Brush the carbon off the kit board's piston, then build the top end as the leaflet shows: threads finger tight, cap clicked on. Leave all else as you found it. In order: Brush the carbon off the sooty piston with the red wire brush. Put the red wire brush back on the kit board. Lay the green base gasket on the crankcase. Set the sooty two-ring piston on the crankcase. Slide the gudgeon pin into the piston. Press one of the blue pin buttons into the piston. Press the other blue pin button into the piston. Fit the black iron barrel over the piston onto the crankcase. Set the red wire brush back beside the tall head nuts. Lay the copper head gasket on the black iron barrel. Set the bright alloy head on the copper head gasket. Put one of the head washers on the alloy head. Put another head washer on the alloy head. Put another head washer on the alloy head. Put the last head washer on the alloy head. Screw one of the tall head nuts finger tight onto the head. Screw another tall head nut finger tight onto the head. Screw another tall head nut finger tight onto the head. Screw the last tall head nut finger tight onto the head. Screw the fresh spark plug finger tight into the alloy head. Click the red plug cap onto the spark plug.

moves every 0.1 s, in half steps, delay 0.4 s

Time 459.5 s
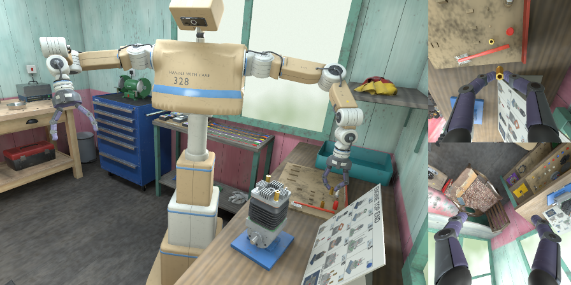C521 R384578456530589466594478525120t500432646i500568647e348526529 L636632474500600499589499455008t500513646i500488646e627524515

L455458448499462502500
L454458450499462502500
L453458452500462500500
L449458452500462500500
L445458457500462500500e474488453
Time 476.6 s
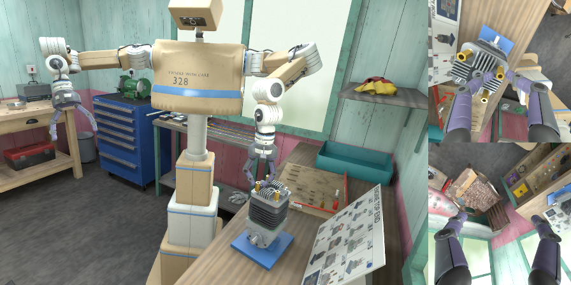C521 R384578456530589466594478525120t500432646i500568647e348525529 L547606431500600500400500505021t500519646i500481646e579507465

L501498503500394500500
L501498504500394500500e497502497
L502498505500394500500
L501498503499394502500e496498499
L501498503499392502500
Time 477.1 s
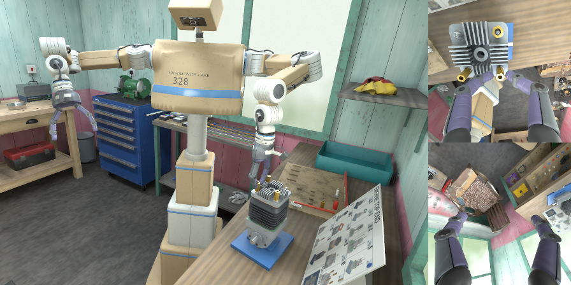C521 R384578456530589466594478525120t500432646i500568647e348525529 L547605431500600500443500418021t500519646i500481646e581513465

L501496503500394500500e492500497
L503498503502394501500e492498497
L502498501499394502500e496500499
L504498501500394500500e497500497
L503498503500392500500e492498497
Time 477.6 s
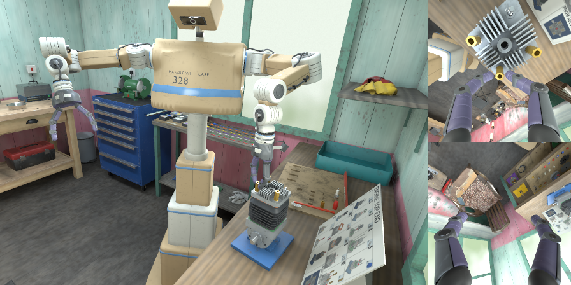C521 R384578456530589466594478525120t500432646i500568647e348524529 L546605431500600499539500408021t500519646i500481646e582514466

L503498503500392500500
L501498503499394502500e498508499
L503498503499392502500e496498501
L501498503499392502500
Re502502494 L501498503502392501500e492500497
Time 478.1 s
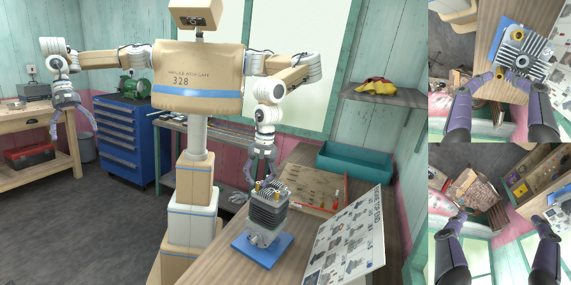C521 R384578456530589466594478525120t500432646i500568647e348525529 L546606431500600500599500484021t500519646i500481646e581513465

L503498503502394501500e495498496
L503496503500392500500e494498498
L503496503500402500500
L504498501499438502500
hold
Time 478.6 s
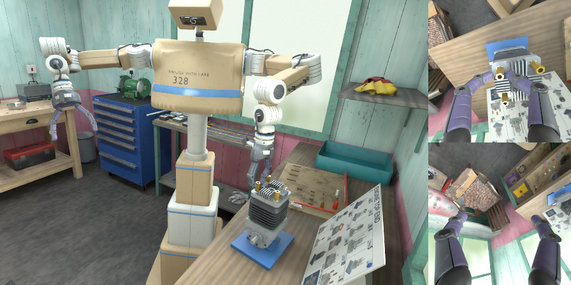C521 R384578456530589466594478525120t500432646i500568647e348525529 L546606431500600500567500574021t500519646i500481646e581514465

L503498503
hold
L501496503500500500500
L501496503501498498500
L501498503501496498500
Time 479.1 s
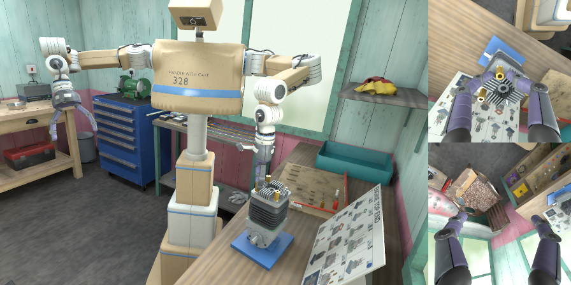C521 R384578456530589466594478525120t500432646i500568647e348525529 L547606431499600500505500600021t500519646i500481646e582515466

L501498503
hold
hold
Lt500495500i500504500
hold
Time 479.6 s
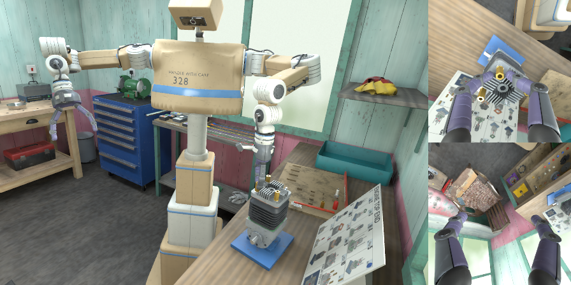C521 R384578456530589466594478525120t500432646i500568647e348525529 L546606431500600500503500600021t500519646i500481646e581515465

Li500504500
Lt500495500i500504500
Lt500501500i500504500
Lt500501500i500504500
Lt500498499i500501499
Lt500490496i500511495
Lt500483493i500520490
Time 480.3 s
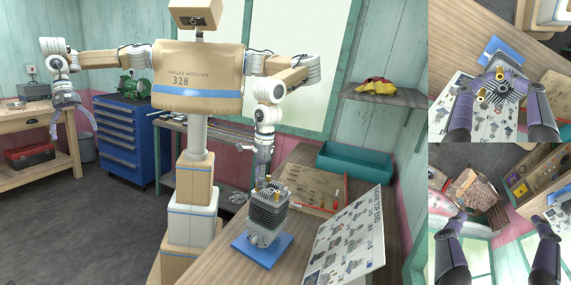C521 R384578456530589466594478525120t500432646i500568647e348525529 L546605431500600500503500600012t500514646i500486646e581515465

Lt500479490i500526486
L501496503498524499500t500481491
L501496503500568500500e491484497
L501498503500598500500
L501498503500606500500
L501496503500608500500
L501496503500606500500e488480498
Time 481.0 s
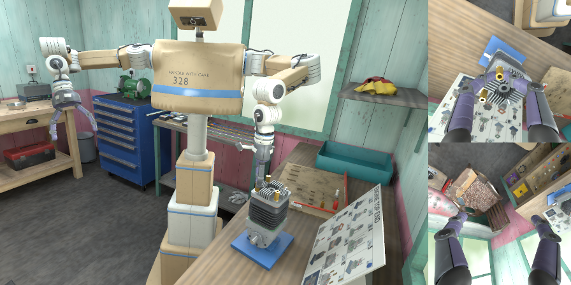C521 R384578456530589466594478525120t500432646i500568647e348525529 L546606431501600500517500599008t500513646i500488646e581515465

L501496503500610500500
L503496503500610500500
L503498503500606500500
L501496503501606498500
L501496503501608498500e491504497
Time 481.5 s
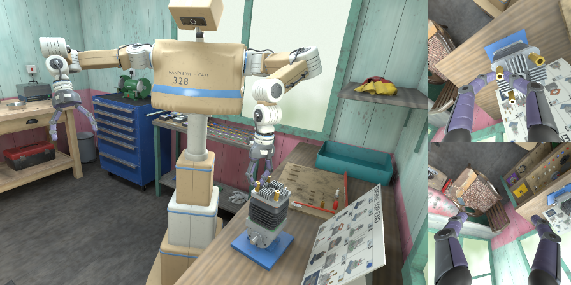C521 R384578456530589466594478525120t500432646i500568647e348525529 L546606431500600500592500539008t500513646i500488645e580510465

L503498503500606500500
L503496503502606501500e496502499
L503496503500608500500e496502499
L503498503500608500500e494502498
L503496503500608500500e494502498
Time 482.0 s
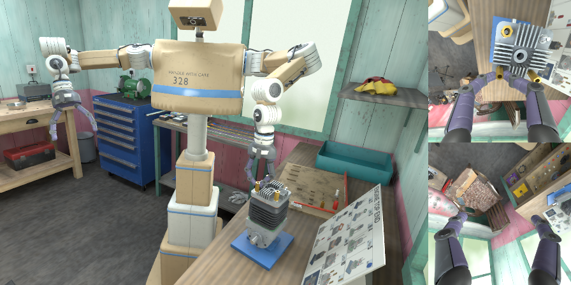C521 R384578456530589466594478525120t500432646i500568647e348525529 L546606431501600500582499443008t500513645i500488645e578507465

L503496503500608500500
L503498503500606500500e494502498
L503496503500608500500e494504498
L503496503500606500500e496506499
L503498503500606500500
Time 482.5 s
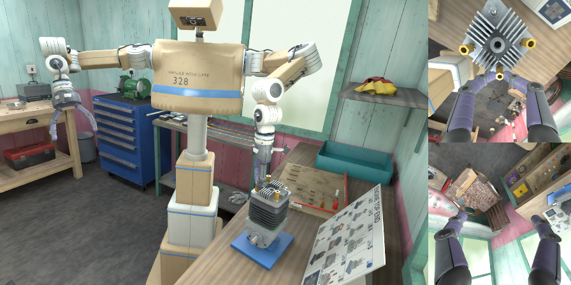C521 R384578456530589466594478525120t500432646i500568647e348525529 L546606431500600500494500400008t500513645i500488645e578507465

L503498503500608500500e492502497
L503496503500610500500e499508497
Re503504491 L503496503500608500500
L504498501500608500500e494502498
L503496503500608500500
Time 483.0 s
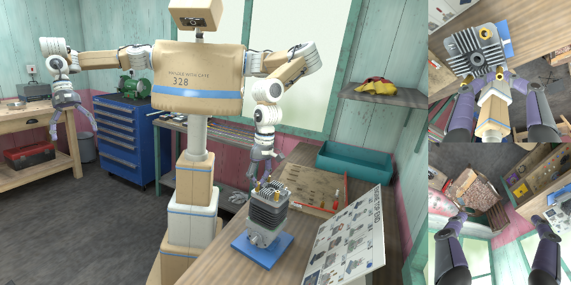C521 R384578456530589466594478525120t500432646i500568647e348525529 L546606431500600500413500452008t500513645i500488645e578506465

L503496503500582500500t500490496i500513494
L504498501500538500500t500501500i500501500
L503498503500510500500t500502500i500498500
Lt500504500i500496500
L503498503500500500500
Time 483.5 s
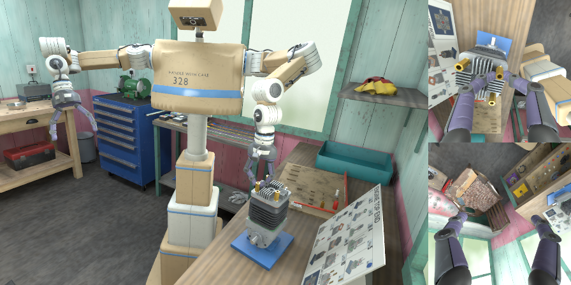C521 R384578456530589466594478525120t500432646i500568647e348525529 L546606431500600500412500547008t500513646i500488645e578506465

hold
Lt500502500i500498500
Li500498501
L501498503500476500500i500498501
L501498503500434500500t500501500
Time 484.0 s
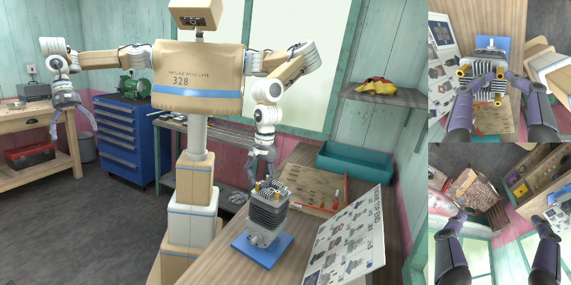C521 R384578456530589466594478525120t500432646i500568647e348525529 L547606431501600500417500555016t500517646i500484646e578505465

L503498503499404502500i500499500
L503498503497394501500i500499500
L503498503500394500500
L503498503500392500500
L501498503500392500500
L501498503500392500500
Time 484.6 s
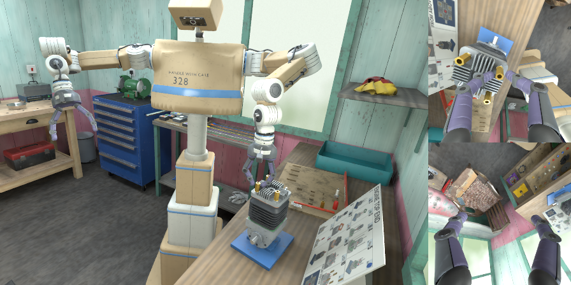C521 R384578456530589466594478525120t500432646i500568647e348525529 L546606431500600500401500516020t500519646i500482647e579508465

L503498503500394500500e496508499
L503498503498394499500
L501496503498394499500e494500498
L501498504500394500500
L501498504500392500500e495496496
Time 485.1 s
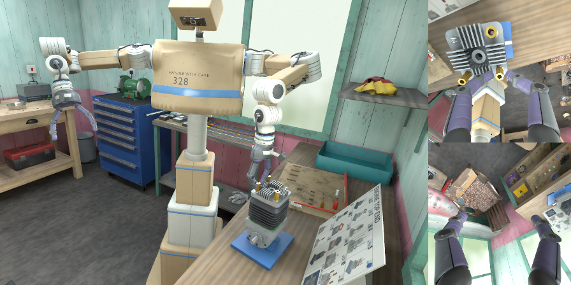C521 R384578456530589466594478525120t500432646i500568647e348525529 L546606431500600500434500425021t500519646i500482646e581513465

L503498503499392502500
L501496503499394502500e496496499
L503498503500392500500
L501498503500396500500e492500497
L503498503500392500500
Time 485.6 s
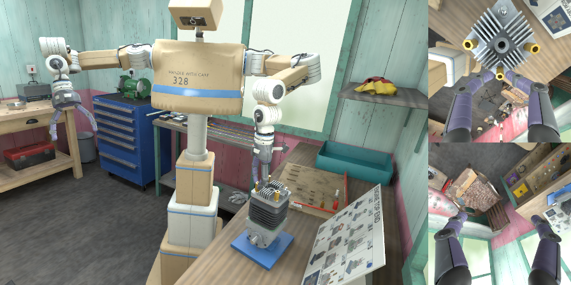C521 R384578456530589466594478525120t500432646i500568647e348525529 L546606431501600500529500404021t500519646i500482646e581514465

L503496503500394500500e494498498
L504498501500394500500
L502498501498394499500e495498496
L501500503497394501500
L501498503499394502500e496500499
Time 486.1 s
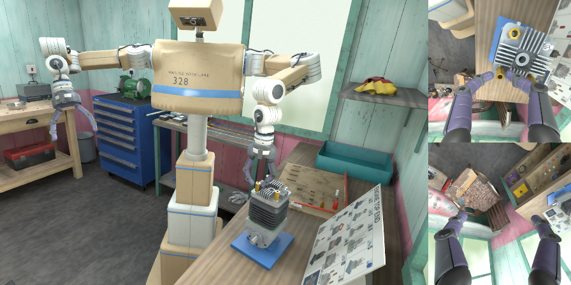C521 R384578456530589466594478525120t500432646i500568647e348525529 L546606431500600500596500473021t500519646i500482646e581514465

L503498503500394500500e495496496
L503496503500394500500e492494497
L503496503499394502500
L503498503499416502500
L503500503500460500500
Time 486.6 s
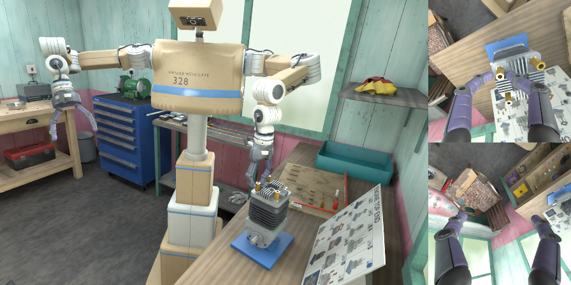C521 R384578456530589466594478525120t500432646i500568647e348525529 L546606431500600500574500567021t500519646i500482646e581514465

hold
hold
hold
L503498503500496500500
L505498504500494500500t500495500i500505500
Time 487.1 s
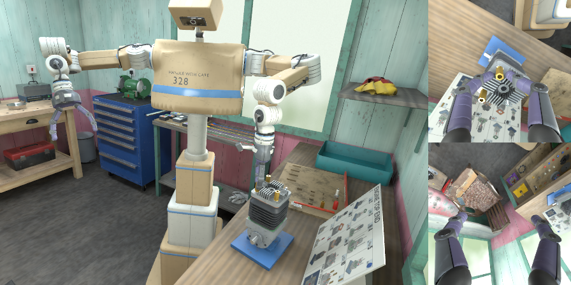C521 R384578456530589466594478525120t500432646i500568647e348525529 L546606431500600500507500600021t500519646i500482646e581515465

hold
hold
Lt500495500i500505500
Lt500495500i500505500
Lt500497499i500505498
Lt500491495i500515493
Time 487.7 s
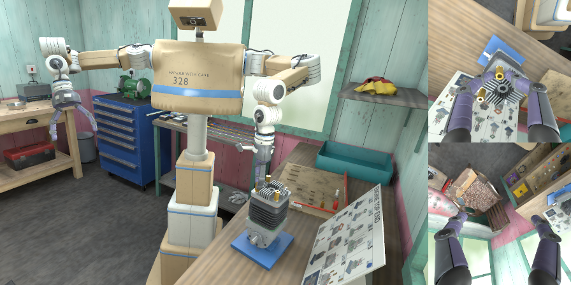C521 R384578456530589466594478525120t500432646i500568647e348525529 L546606431501600500504500600017t500517646i500483647e581515465

Lt500484491i500525486
L501498503500506500500t500481490i500527485
L501496503500544500500e495486496
L501496503499584502500
L501496503500602500500
L501496503500608500500
L503496503500604500500e488478498
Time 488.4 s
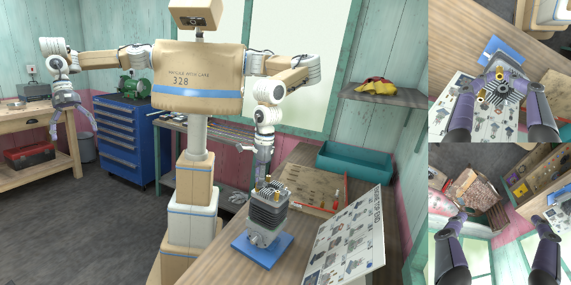C521 R384578456530589466594478525120t500432646i500568647e348525529 L546606431501600500505500600008t500513645i500488646e581515465

L503496503500606500500
L502496505500606500500
L502496505500606500500
L503496503500604500500e494496498
L502496505500604500500
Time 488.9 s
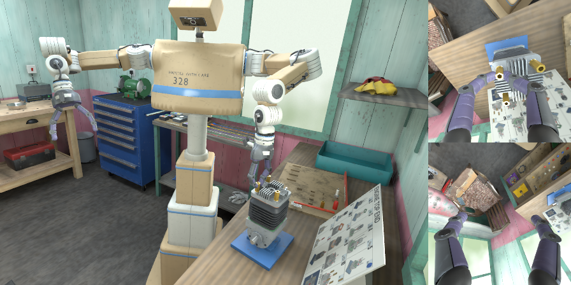C521 R384578456530589466594478525120t500432646i500568647e348525529 L546606431500600500582500557008t500512645i500488646e580510465

L502496505500604500500e496502499
L505496504501606498500e496506499
L505496504501606498500
L505496504500604500500e494500498
L505496504500604500500
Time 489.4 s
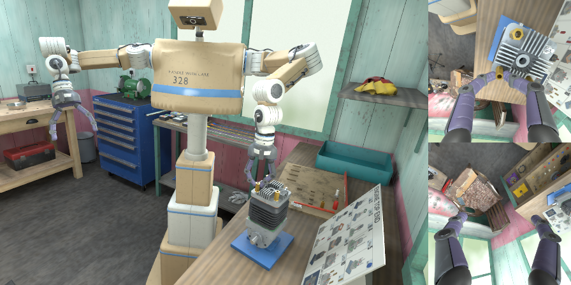C521 R384578456530589466594478525120t500432646i500568647e348525529 L546606431500600500592500461008t500512645i500488646e579507465

L505496504500606500500e494502498
L505496504498606499500
L505496504498606499500e496502499
L505496504500606500500e501510498
L506496502500608500500
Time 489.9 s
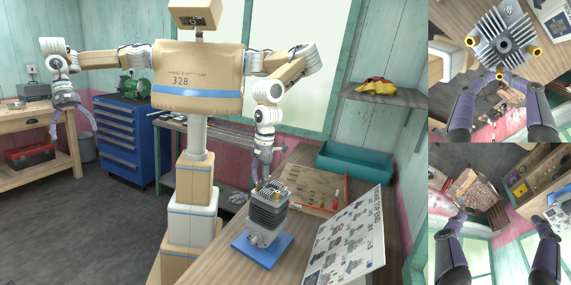C521 R384578456530589466594478525120t500432646i500568647e348525529 L546606431500600500517500401008t500512645i500488646e578507465

L506496502500608500500e494502498
L506496502499608497500
L506496502498606499500e496506499
L506496502500606500500
L506496502500606500500e496504499
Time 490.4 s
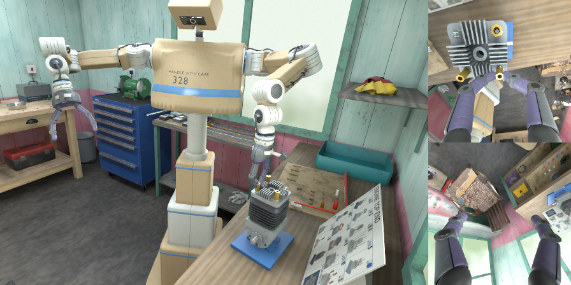C521 R384578456530589466594478525120t500432646i500568647e348525529 L546606431500600500427500432008t500513645i500488646e579507465

L504496501500598500500
L504496501500562500500
hold
hold
hold
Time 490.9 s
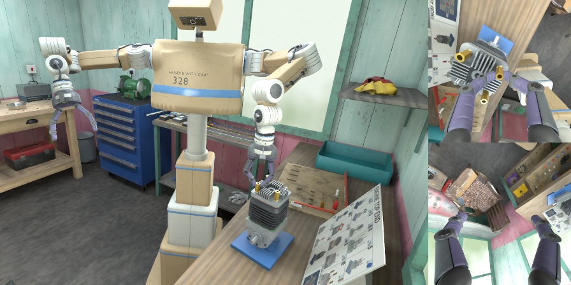C521 R384578456530589466594478525120t500432646i500568647e348525529 L546606431500600500403500525008t500513645i500488646e579507465

L504496501500502500500t500490496i500514494
Lt500499500i500501500
Lt500502500i500498500
Lt500503500i500496500
Lt500503499i500496499
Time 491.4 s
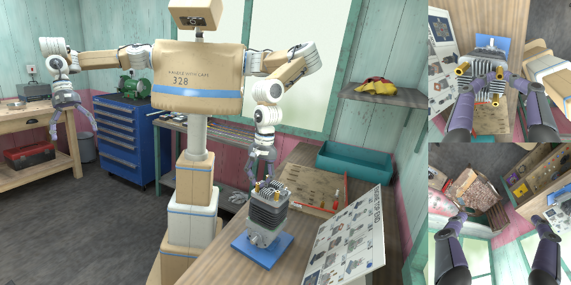C521 R384578456530589466594478525120t500432646i500568647e348525529 L546606431500600500413500550009t500513645i500488646e578507465

L503498503i500497500
hold
Li500498500
L501486503t500501500i500498500
L501464503t500501501i500498501
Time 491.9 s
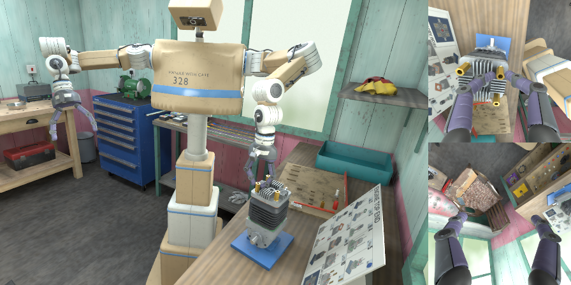C521 R384578456530589466594478525120t500432646i500568647e348525529 L547606431500600500414500551017t500518646i500484646e578506465

L512456508500492500500t500503501i500496501
L526466517500480500500
L536482525500472500500
L543492530500466500500
L546498531500464500500t500501500
L546498531500462500500
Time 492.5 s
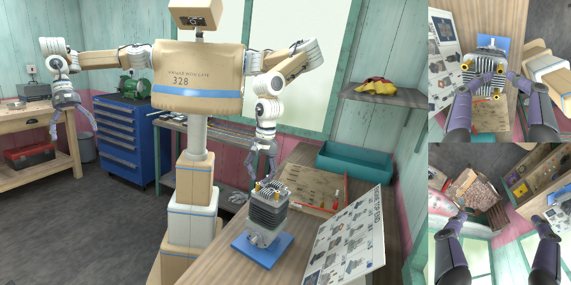C521 R384578456530589466594478525120t500432646i500568647e348525529 L547600431500600500413500549022t500520646i500481647e580503466

L546498531500462500500
L546498531500462500500
L544498530500464500500
L544498530502464501500
L546498531502462501500
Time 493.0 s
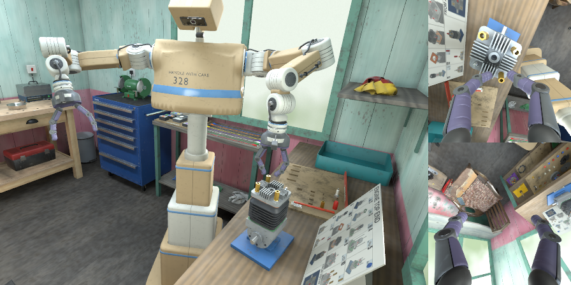C521 R384578456530589466594478525120t500432646i500568647e348525529 L558598438500600500402500519027t500522646i500479647e592502472

L546498531500462500500
L546500531500464500500
L544502530501464498500
L543508530501464498500
L544520530500464500500
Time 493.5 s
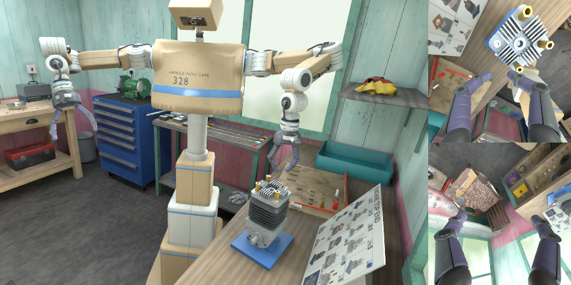C521 R384578456530589466594478525120t500432646i500568647e348525529 L570598446500600500401500484027t500522646i500479647e605504480

L546530531500462500500
L544534530500462500500
L544538530500464500500
L544538530500464500500
L543536530500464500500
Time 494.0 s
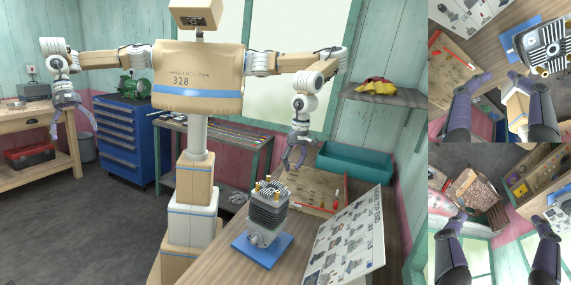C521 R384578456530589466594478525120t500432646i500568647e348525529 L582601454500600500413500451027t500522646i500479647e614508490

L543536530500464500500e516528533
L543538530498464499500e516528533
L544538530498464499500
L544538530500462500500
L544536530500462500500
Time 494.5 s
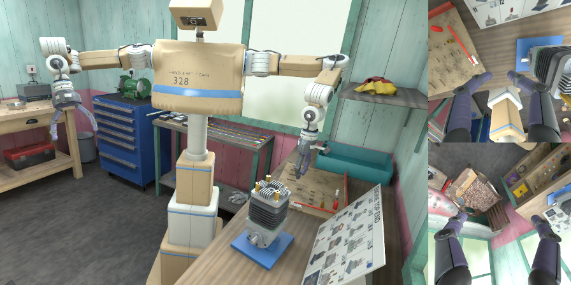C521 R384578456530589466594478525120t500432646i500568647e348525529 L593610461500600501433500426027t500522646i500479647e621514499

L544536530498462499500
L543536530498464499500
L542536532500464500500
L542536532500464500500
L544538530500462500500
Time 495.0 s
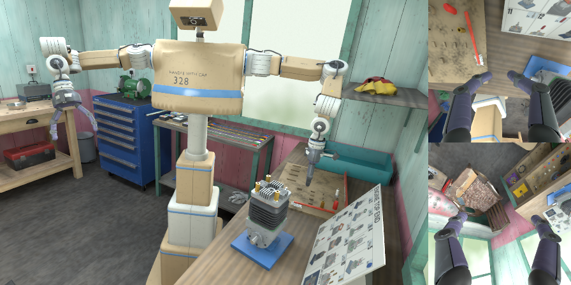C521 R384578456530589466594478525120t500432646i500568647e348525529 L605621469500600501463500407027t500522646i500479647e625520508

L543536530498464499500
L543536530498464499500
L542536532500464500500
L543538530500462500500
L541536529498462499500
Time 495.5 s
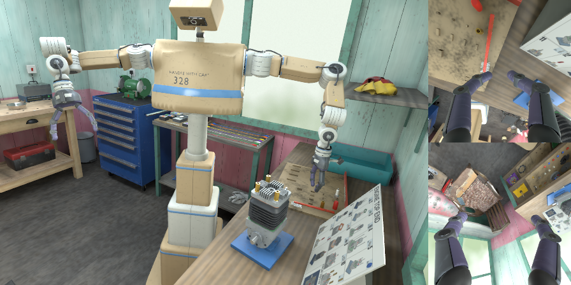C521 R384578456530589466594478525120t500432646i500568647e348525529 L619633477500600501501501400027t500522646i500479647e626522513

L541534529498466499500
L538532526500468500500e494524498
L532526524500472500500
L523518519498480499500
L511510510498488499500
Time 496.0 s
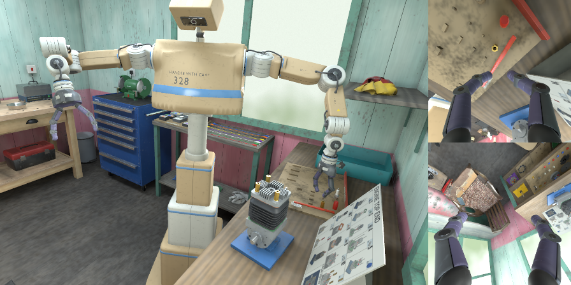C521 R384578456530589466594478525120t500432646i500568647e348525529 L631644485500600500536500407027t500522646i500479647e626526513

hold
hold
hold
hold
hold
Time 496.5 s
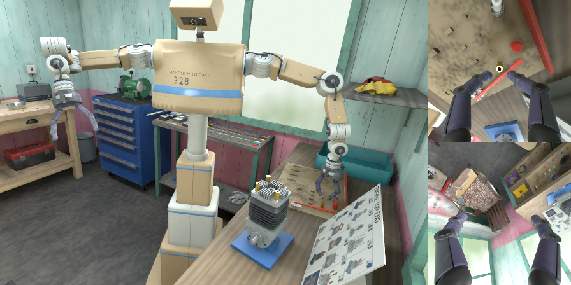C521 R384578456530589466594478525120t500432646i500568647e348525529 L638651490499600500556500417027t500522646i500479647e625531512

hold
L497498501
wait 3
L499496502500492500500
L499496502500482500500
L499498504500476500500
L499498504500472500500
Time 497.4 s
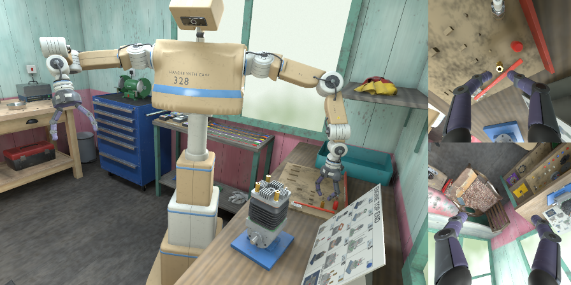C521 R384578456530589466594478525120t500432646i500568647e348525529 L638651490500600500556500417027t500522646i500479647e625531512

L497498501500470500500
L497498501500468500500
L499498502500468500500
L499496502500470500500
L499496502500470500500
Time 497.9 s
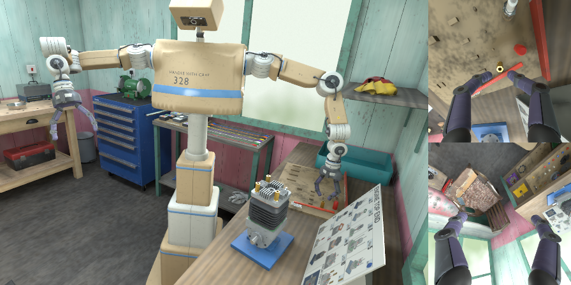C521 R384578456530589466594478525120t500432646i500568647e348525529 L638651490500600500572500430027t500522646i500479647e625531513

L499498502500468500500
L499498502500468500500
L499500502502470501500
L499516502500478500500
L497534501500488500500
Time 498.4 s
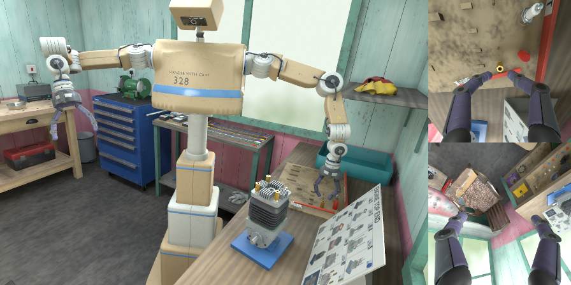C521 R384578456530589466594478525120t500432646i500568647e348525529 L638651490500600500589500454027t500522646i500479647e625531513

L499534504
L499526502
L499512502
hold
hold
